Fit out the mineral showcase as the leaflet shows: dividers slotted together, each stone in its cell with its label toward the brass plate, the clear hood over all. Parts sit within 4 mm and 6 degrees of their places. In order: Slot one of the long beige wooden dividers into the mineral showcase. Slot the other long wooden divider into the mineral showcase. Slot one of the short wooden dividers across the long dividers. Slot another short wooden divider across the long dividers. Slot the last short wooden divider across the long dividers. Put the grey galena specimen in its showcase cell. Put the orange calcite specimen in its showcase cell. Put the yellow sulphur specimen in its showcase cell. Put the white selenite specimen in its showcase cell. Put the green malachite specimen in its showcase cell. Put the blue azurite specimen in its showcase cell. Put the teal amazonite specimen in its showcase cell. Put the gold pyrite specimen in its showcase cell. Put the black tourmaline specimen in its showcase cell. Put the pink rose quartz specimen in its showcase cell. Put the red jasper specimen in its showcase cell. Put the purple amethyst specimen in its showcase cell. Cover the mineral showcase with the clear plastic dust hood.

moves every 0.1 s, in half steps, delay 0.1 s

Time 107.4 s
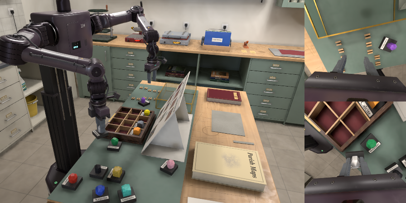C526 R446644471500600500559500419025e379549453 L501638604500600500446500416050e472538665

R578484583500546500500e601476541
R581484578500546500500e599482552
R584486575501546498500e596482561
R585486569499546497500e589488567
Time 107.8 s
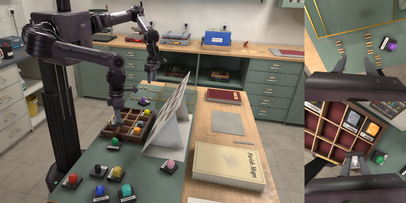C526 R463642490499600500527500404025e401545462 L501638604500600500446500416050e472538665

R588484564498544499500e585500574
R586490560500542500500e580500582
R573502549501538498500e565508577
R556516535499530497500e547522560
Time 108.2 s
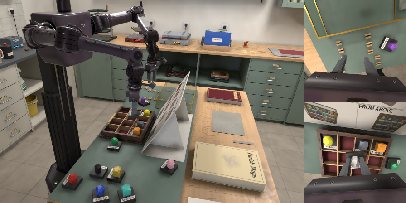C526 R483640505499600500493500400025e419544478 L501638604500600500446500416050e472538665

R529526518501520498500e529526539
R507524504500512500500
R496514498
hold
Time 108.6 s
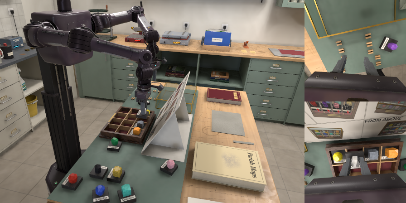C526 R492644510499600500476500403025e426548487 L501638604500600500446500416050e472538665

hold
hold
hold
hold
